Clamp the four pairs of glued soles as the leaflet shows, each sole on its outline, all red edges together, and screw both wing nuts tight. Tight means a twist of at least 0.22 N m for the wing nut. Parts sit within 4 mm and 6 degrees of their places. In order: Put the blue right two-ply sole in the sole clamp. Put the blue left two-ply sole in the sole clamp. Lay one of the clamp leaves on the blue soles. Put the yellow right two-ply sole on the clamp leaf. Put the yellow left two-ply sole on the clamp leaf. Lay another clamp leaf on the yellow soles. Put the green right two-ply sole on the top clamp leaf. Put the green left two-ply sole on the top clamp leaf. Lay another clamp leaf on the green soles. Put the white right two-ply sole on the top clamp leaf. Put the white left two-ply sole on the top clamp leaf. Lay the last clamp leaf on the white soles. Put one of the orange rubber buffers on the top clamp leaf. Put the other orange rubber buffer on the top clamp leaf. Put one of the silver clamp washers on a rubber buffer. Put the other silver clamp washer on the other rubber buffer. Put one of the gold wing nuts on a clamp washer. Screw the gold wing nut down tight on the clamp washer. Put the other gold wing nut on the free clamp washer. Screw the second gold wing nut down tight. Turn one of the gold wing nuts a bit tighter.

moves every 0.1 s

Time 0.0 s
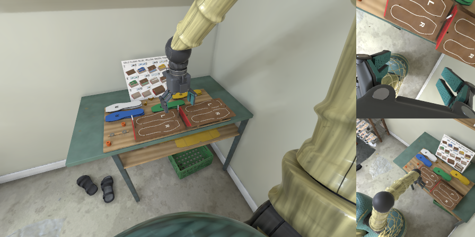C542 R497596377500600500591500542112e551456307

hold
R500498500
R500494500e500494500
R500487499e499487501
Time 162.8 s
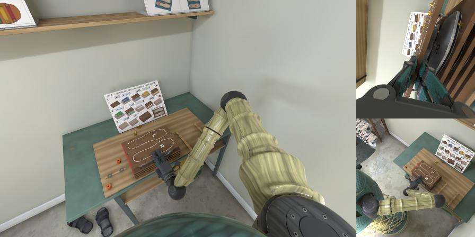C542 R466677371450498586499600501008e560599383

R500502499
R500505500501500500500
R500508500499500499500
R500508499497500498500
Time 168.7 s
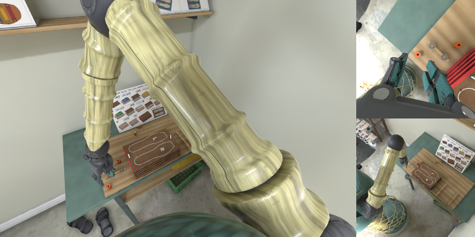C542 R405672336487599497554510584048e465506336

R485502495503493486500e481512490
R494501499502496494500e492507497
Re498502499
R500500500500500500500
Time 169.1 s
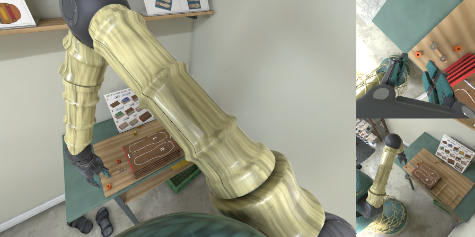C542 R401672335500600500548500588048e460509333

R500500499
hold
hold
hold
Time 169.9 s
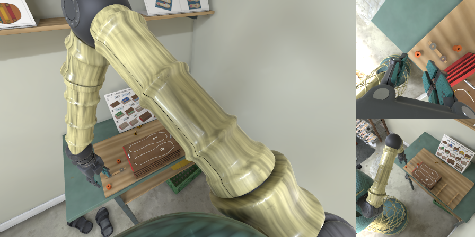C542 R402672336500600500549501587048e461509333

R500500499
R500500499500500500490
R499506500e498506503
R499516501e497514509
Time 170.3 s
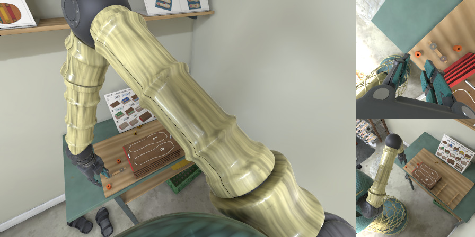C542 R402673336500600500549500587038e460510334

R499527503e496525516
R499535504e496533520
R500538503e497537522
R499536502e499536521
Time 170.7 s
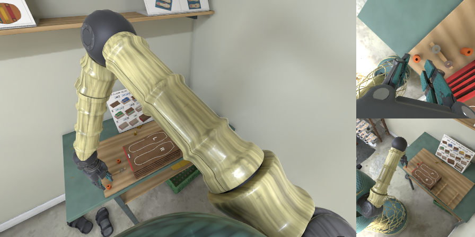C542 R402688337500600499549501587038e459524343

R500529501e501531518
R500522501e502525514
R500515501e500517508
R500511500e497510502
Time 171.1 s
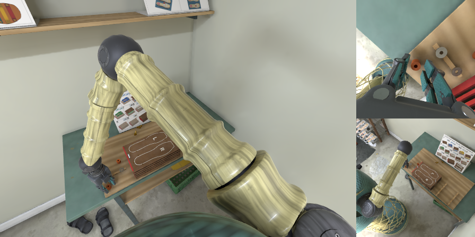C542 R401698338500600499549501587038e460536349

R500506499e497505499
Re498502499
hold
R500500500500500500478
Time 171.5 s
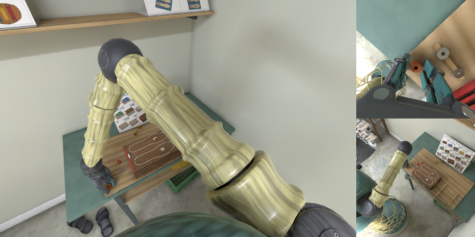C542 R401700338500600500549500587038e459537349

hold
hold
R500499500
hold
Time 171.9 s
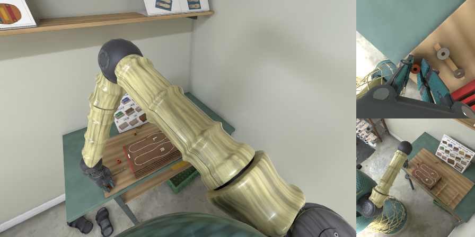C542 R401700337500600499549501587019e459537349

hold
R500500500500500500496
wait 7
R499499499
hold
hold
R500491500
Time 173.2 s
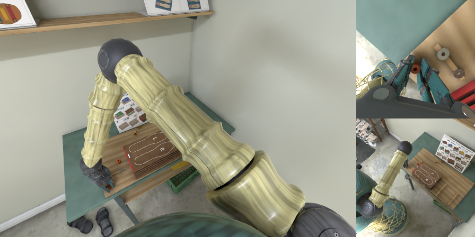C542 R401700337500600500548500587019e459537349

R501481501
R503470504500502500500e514478502
R505464508500505500500e521473505
R510464518500510500500e526474509
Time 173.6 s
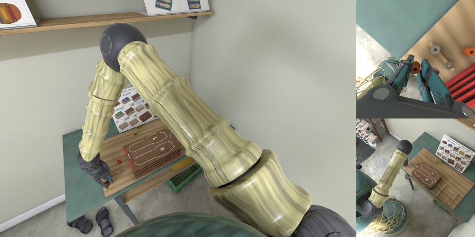C542 R402688339499600500552500586019e465527350

R515469528500515500500e529477511
R520473536500518500500
R522475540500521499500
R523475541499522499500
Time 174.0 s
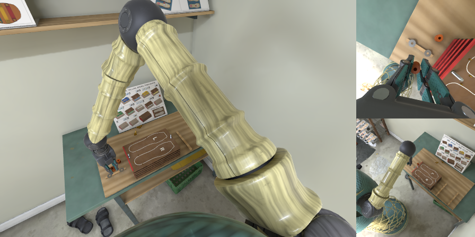C542 R411675353499600500572500569019e478517354

R523475541500522500500e534484512
R522477540500521500500
R520479536500519499500
R515484527500514499500
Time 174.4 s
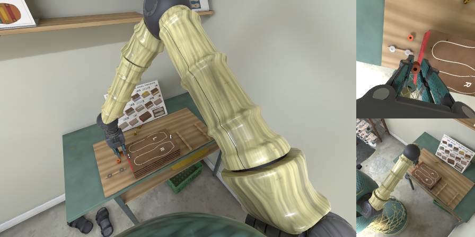C542 R420665370499600500590501543019e491511358

R509490516500509500500
R503496507
R501499502
hold
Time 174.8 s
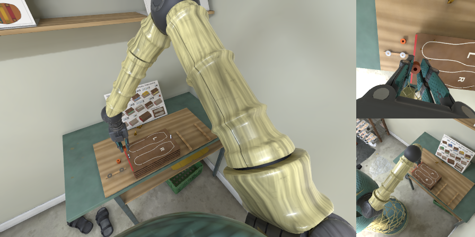C542 R423662375499600500594501535019e495509358

hold
hold
R499500499
hold
R498500499
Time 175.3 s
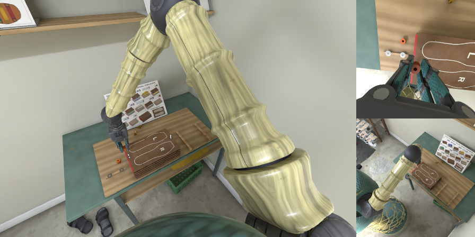C542 R423662375499600500593501536019e495509358

hold
hold
hold
R502502498
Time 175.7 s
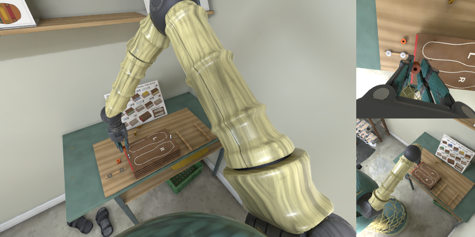C542 R423663375499600500593501535019e494509358

R504505497
R506510495
R508513494
R507511495
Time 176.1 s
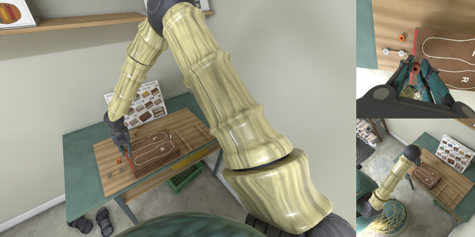C542 R426667372499600500593501536019e493510358

R504507497
R501506498
R500507499e497505502
Re498503501
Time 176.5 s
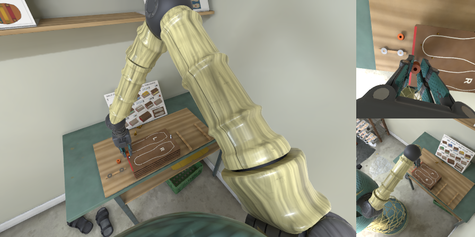C542 R426670372499600500593501535019e492512358

hold
hold
hold
hold
R501500500
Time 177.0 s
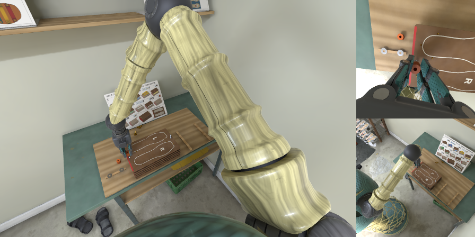C542 R426670372499600500593501536019e491512358

hold
hold
R500500500
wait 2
R500504500
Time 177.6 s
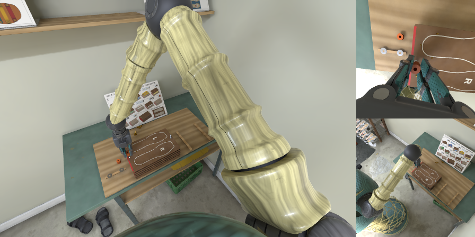C542 R426670372499600500593501536019e491512358

R500509500
R500513500e494509502
R500514500e494510503
R500512500e493508501
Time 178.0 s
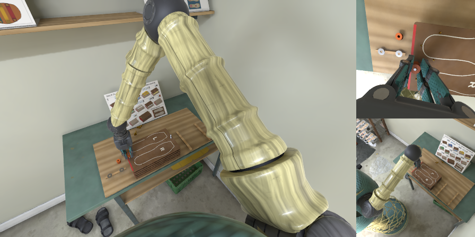C542 R427675372500600500593501536019e489515359

R500509500501500500510e495506501
R500505500e498504501
Re499501500
hold
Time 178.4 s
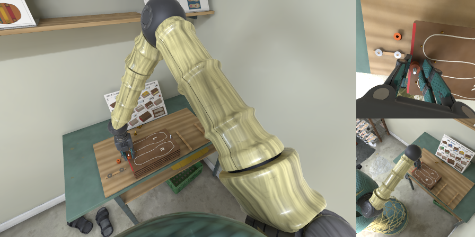C542 R426678372500600500593500536029e488517360

hold
hold
R500494500
R500486500
R500478499
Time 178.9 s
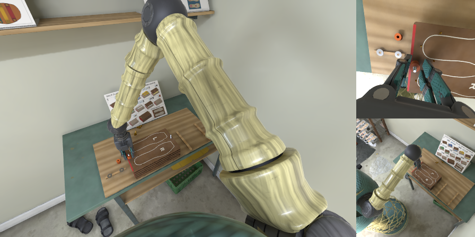C542 R426675372500600500593500536029e489515359

R499475499
R494478501500499500500
R487487502499497500519
R472498505499494500500
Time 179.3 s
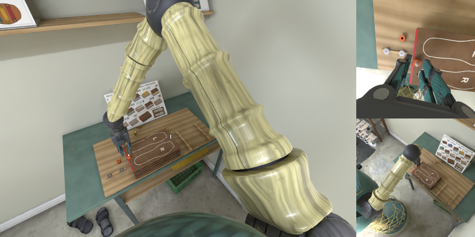C542 R424666373499600500593501537029e492511358

R460508507500491499500
R460516507500491499500e479531506
R466522506501493500500e481532507
R478528504501495501500e481531505
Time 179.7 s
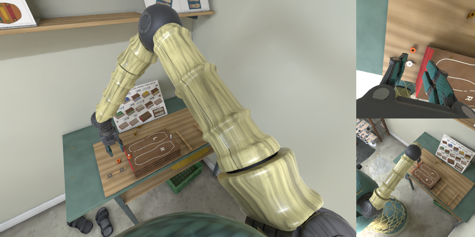C542 R408672376501600500587499548048e485523361

R487532502500497501500
R494528500
R498521500
R500511499
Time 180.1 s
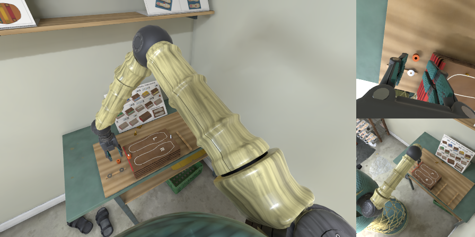C542 R404684376500600500586500551048e479533362

hold
hold
hold
R500507501501500500490
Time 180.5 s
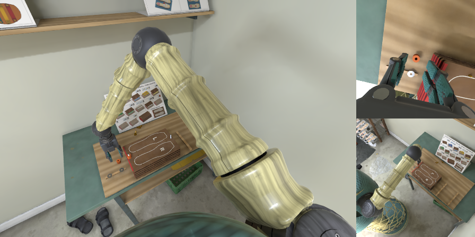C542 R404685376500600500586500551048e478534362

R500515501
R500522501
R500525501e496521505
R500522501e497518504
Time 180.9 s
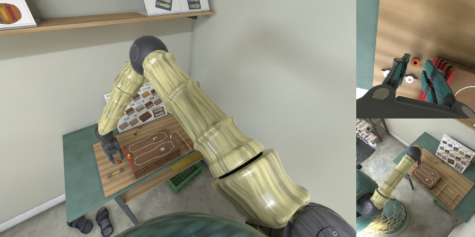C542 R404694377500600501586500551038e476540363

R501517500
R499512499
R499509498
R500504500
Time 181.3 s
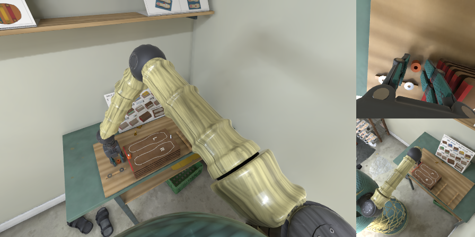C542 R404700377500600501586500551038e474545363

hold
R501499500500500500477
hold
hold
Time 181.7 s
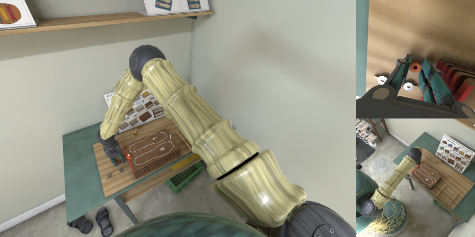C542 R404700377500600501586500551020e474545363

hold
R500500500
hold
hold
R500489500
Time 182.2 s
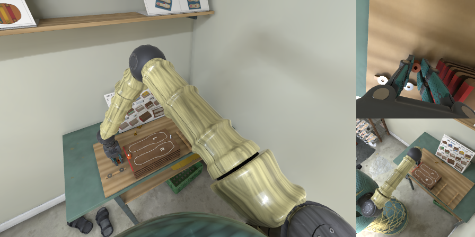C542 R404700377500600501586500551019e474545363

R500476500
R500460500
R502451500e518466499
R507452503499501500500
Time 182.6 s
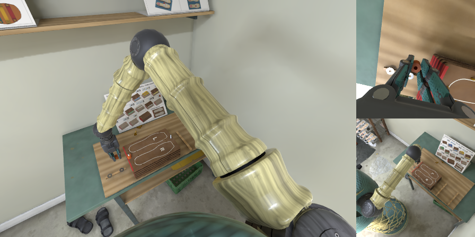C542 R404684377500600501586500551020e478533362

R515460507499503500500
R524469511499504500500
R532477515500506499500e530478505
R540486519500508499500
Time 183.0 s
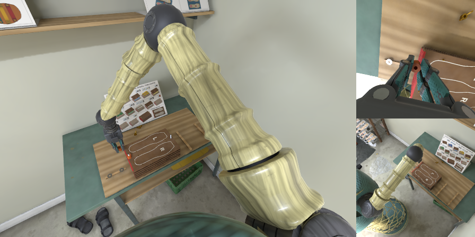C542 R415670382500600501589500545019e490520363

R546492522499509500500
R550495523499509500500
R551495524500509499500e535488508
R550495523500509499500e536490508
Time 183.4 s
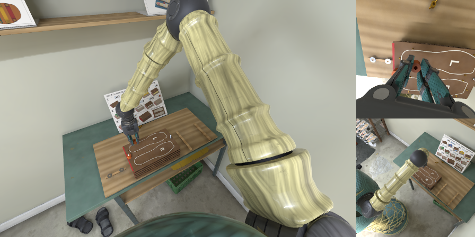C542 R436667391500600500595500533019e506514366

R549495523500510499500e536491506
R550495523500510499500e536492505
R550495524500509500500e537492504
R550494524500509500500e537493503
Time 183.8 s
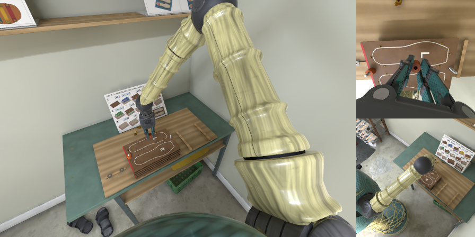C542 R458665401500600500598500519019e522511368

R550495523500510499500e537495503
R547495522500509499500e534496502
R542496520500508499500e531497501
R531497514500506499500e523498500
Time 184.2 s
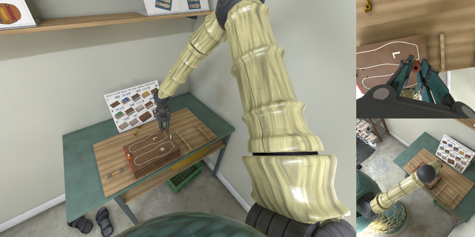C542 R479663410500600500600500505019e538509369

R520498509501504500500e514499500
R509499504
R502499501
R500499500500500499500
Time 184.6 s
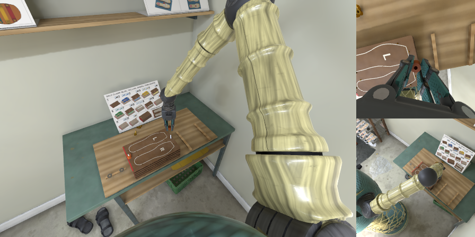C542 R485663413500600501600500501019e542509369

hold
R500501499
R500503496
R500505492
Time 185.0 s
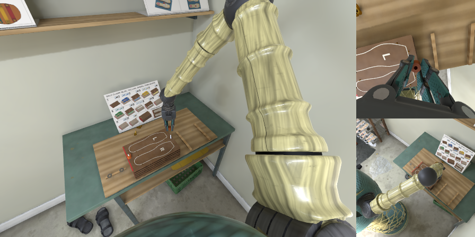C542 R485663412500600500600500501019e542509368

R502508488
R504511485
R503510488
R501507493
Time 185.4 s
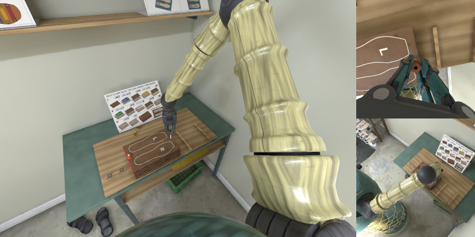C542 R486667407500600501600500501019e539508368

R501507498
R500507500
hold
R500502499
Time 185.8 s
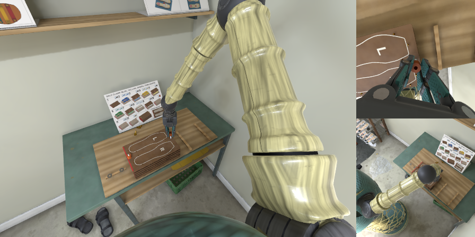C542 R486670406500600500600500501019e537510369

hold
hold
R500504500
R500509500
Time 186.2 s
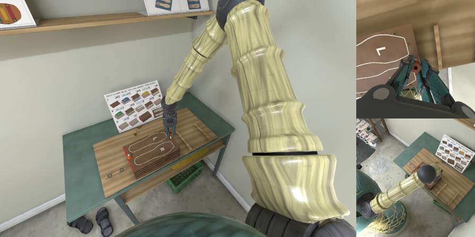C542 R486671406500600501600500501019e537510369

R500513499
R500514499
R500512500e498510505
R500509500500500500510
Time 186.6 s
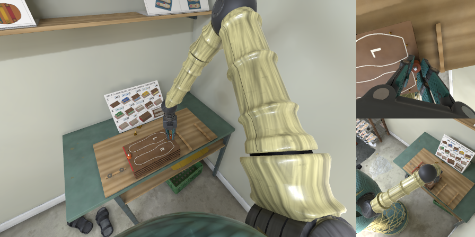C542 R486676406501600500600499501019e535514371

R500505500
hold
R499499499
hold
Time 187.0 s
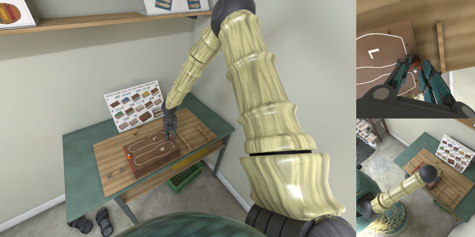C542 R486678406500600500600500501029e535515372

hold
hold
R500493500
R500484500
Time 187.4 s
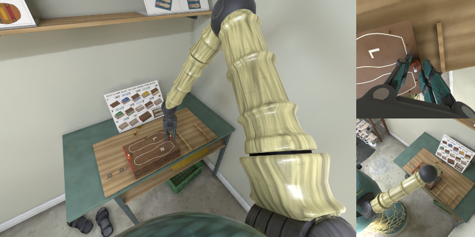C542 R486677406500600500600500501029e535514371

R500476499
R498473498500499500500
R491478495500494500500
R483486490500488500519
